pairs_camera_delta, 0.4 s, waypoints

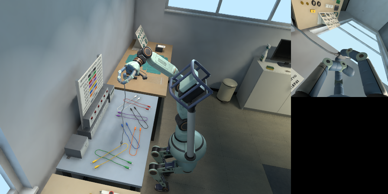R -130 -85 1068, -50 73 -47, -8 -57 -82, 18, tips 0 26 106, 13 3 145, -11 2 144. Base. Camera 1236, 10 -79 -61

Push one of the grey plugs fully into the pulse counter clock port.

position x=+15 y=-4 z=-18 rotation rx=-3.8 ry=-3.7 rz=+0.3 grip=-14 thumb thumb_x=+0 thumb_y=+0 thumb_z=+0 index index_x=-13 index_y=-3 index_z=-6 middle middle_x=+14 middle_y=-1 middle_z=-7 | base forward=-1 left=+0 turn_left=+0.0
